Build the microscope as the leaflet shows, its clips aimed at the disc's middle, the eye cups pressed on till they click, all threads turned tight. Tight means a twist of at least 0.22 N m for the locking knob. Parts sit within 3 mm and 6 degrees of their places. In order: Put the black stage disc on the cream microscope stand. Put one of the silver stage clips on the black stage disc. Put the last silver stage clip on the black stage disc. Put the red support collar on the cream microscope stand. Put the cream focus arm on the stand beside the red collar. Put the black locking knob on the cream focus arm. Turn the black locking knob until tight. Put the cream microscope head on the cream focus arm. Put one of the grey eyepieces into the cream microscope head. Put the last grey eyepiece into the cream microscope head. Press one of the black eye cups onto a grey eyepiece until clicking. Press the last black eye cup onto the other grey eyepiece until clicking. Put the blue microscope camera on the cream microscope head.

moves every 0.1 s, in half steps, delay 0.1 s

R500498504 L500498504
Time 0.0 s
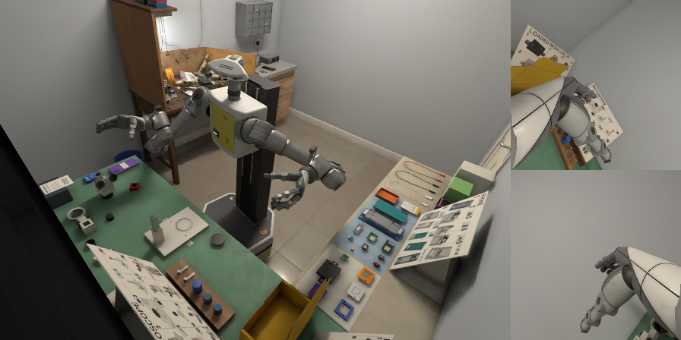C538 R368646478495496400404473506104t509490633i525612635m507613635r489613631e369725572 L519646409402497482482495598104t509510633i525388635m506387635r489387631e601701500

R500496504 L500494504
R500486504e500488498 L500486504e500488498
R500474502e502476500 L500474502e498478498
R500464504e502464502 L500464502e498466500
R500456504e500458500 L500456504e500458500
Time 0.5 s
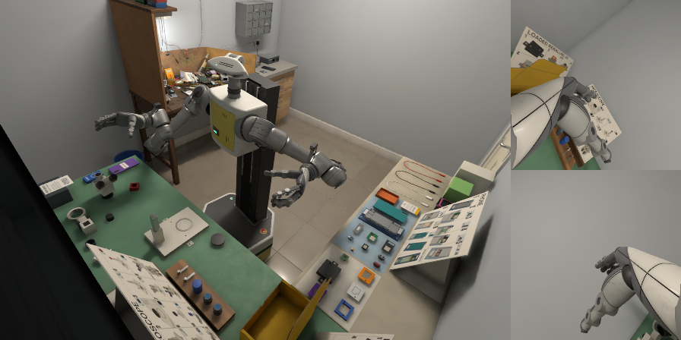C538 R368642478495496400404473506104t509490633i525612635m507613635r489613631e369722572 L519642409402497482482495598104t509510633i525388635m506387635r489387631e601698499

R500446504e497452492 L500446504e502450496
R500444502e497450490 L500442504e503448494
R500452502e500454496 L500450504e502454496
R500458504e500458500 L500456504e500460498
R500460504e502462502 L500460504e498462500
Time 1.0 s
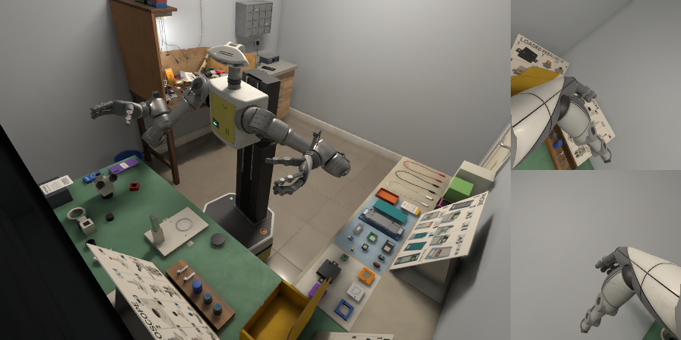C538 R368628478495496400404473506104t509490633i525612635m507613635r489613631e368707571 L519628409402497482482495598104t509510633i525388635m506387635r489387631e601683499

R500456504e502458498 L500456502e500458498
R500458504e500458500 L500458502e500460498
R500458504e500458500 L500458504e500460498
R500456504e500458498 L500456504e500460500
R500456504e502458498 L500456504e500458498
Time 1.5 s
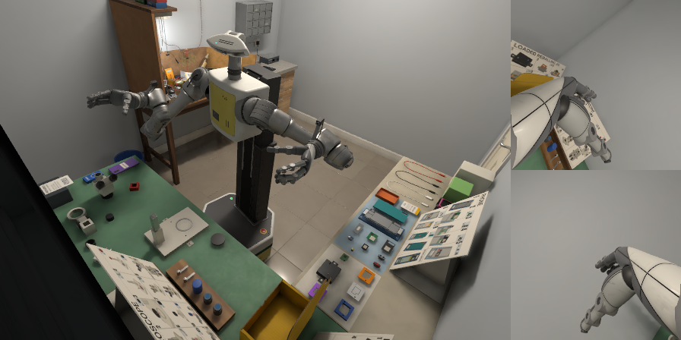C538 R368616478495496400404473506104t509490633i525612635m507613635r489613631e368696571 L519616409402497482482495598104t509510633i525388635m506387635r489387631e601672499

R500458504e502460500 L500458504e500460500
R500458502e502460500 L500458504e500460498
R500456504e500458498 L500456504e500458498
R500458504e500460500 L500456504e500460498
R500460504e500460500 L500458504e498462498
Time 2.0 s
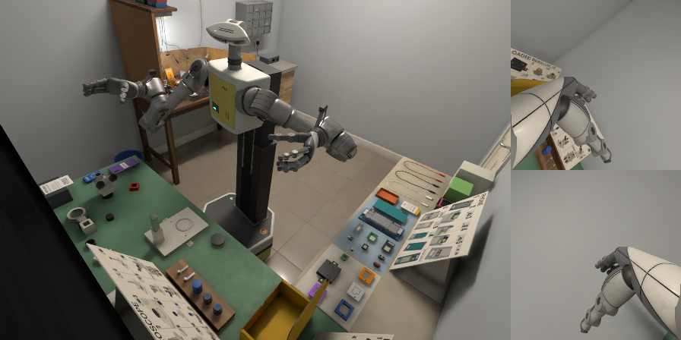C538 R368605478495496400404473506104t509490633i525612635m507613635r489613631e368685571 L519605409402497482482495598104t509510633i525388635m506387635r489387631e601661499

R500464504e502464504 L500464504e498466500
R500474504e505470508 L500474504e496472502
R500486504e503484506 L500484504
hold
hold
